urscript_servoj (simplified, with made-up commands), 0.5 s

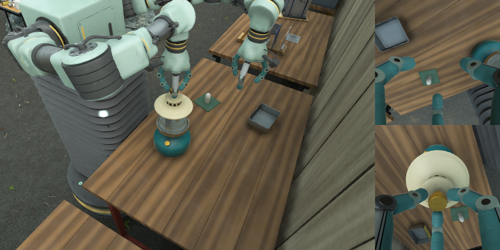R joints 108 18 -89 108 -108 111 113, 414 -23 285, 0 0 -100, -52 85 0, 34, tips 0 -25 146, 21 12 147, -22 13 146. L joints 108 20 -98 65 -114 118 -85, 601 139 302, 0 0 -100, 0 -100 0, 73, tips 0 44 146, 39 -22 146, -39 -22 147. Torso joints 336. Base. Camera 707 -574 790, -26 63 -73, 88 46 7
right: servoj([1.8784, 0.3140, -1.5507, 1.8841, -1.8925, 1.9364, 1.9670])
right: rq_move(195)
right: set_thumb([0.000, -0.025, 0.146])
right: set_index([0.021, 0.012, 0.147])
right: set_middle([-0.022, 0.013, 0.146])
left: servoj([1.8841, 0.3444, -1.7081, 1.1291, -1.9857, 2.0534, -1.4833])
left: rq_move(124)
left: set_thumb([0.000, 0.044, 0.146])
left: set_index([0.039, -0.022, 0.146])
left: set_middle([-0.039, -0.022, 0.147])
set_torso([0.336])
set_base([0.000, 0.000, 0.0000])

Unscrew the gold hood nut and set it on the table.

right: servoj([1.8953, 0.3126, -1.5727, 1.8795, -1.8671, 1.9103, 1.7050])
right: rq_move(239)
right: set_thumb([0.000, -0.015, 0.147])
right: set_index([0.017, 0.010, 0.146])
right: set_middle([-0.015, 0.009, 0.146])
left: servoj([1.8839, 0.3441, -1.7083, 1.1283, -1.9857, 2.0533, -1.4839])
left: set_thumb([0.000, 0.045, 0.146])
left: set_middle([-0.039, -0.022, 0.146])
set_base([0.000, 0.000, -0.0002])
